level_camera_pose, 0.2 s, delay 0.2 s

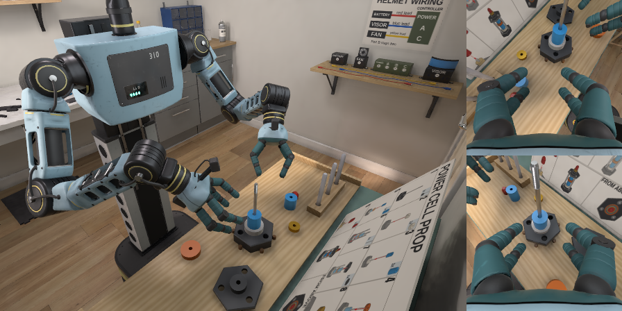R -11 439 425, 74 67 6, 8 0 -100, 64, tips 19 -40 131, 19 40 131, -19 40 131, -19 -40 131. L 99 438 570, -9 72 -69, -99 0 12, 49, tips 19 33 131, 19 -33 131, -19 -33 131, -19 33 131. Base. Camera 553, -1 56 83, 100 1 0
R497610356574567506508500400064t500500500i500500500m500500500r500500500 L525609393491572431401500512049t500500500i500500500m500500500r500500500 B500500500

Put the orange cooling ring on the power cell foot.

R474610349567574500500500400064i500501500m500501500 L525609393491572431401500512050m500500499
